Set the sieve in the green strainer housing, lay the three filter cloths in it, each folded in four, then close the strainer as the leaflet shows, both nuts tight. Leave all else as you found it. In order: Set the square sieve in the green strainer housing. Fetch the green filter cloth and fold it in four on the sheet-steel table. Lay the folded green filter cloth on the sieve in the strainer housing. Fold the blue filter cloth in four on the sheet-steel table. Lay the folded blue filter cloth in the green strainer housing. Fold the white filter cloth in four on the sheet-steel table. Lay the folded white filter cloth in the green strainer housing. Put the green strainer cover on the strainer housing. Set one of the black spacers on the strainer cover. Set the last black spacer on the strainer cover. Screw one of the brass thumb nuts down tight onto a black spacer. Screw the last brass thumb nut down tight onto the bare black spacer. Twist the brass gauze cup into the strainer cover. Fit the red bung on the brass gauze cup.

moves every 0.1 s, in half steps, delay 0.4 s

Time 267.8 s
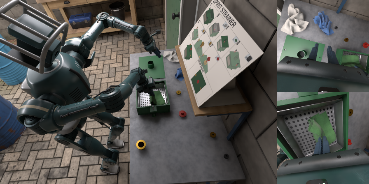C551 R495720411534594501594466503003e456639345 L513691474550587502504500400030e424639516

R475522498500500506500
R479520500498500504500
R482516500500498503500
R486512499
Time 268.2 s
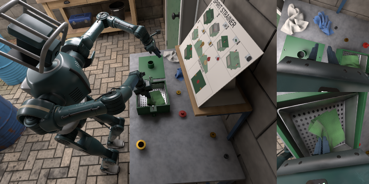C551 R488727411528596501596472503003e456642345 L513691474550587502504500400030e424638516

hold
hold
hold
R500500500500500500517
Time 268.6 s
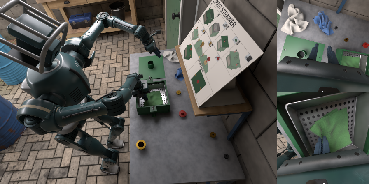C551 R483731411525597500597475503003e456644345 L513691474550587502504500400030e424638516

hold
hold
hold
hold
hold
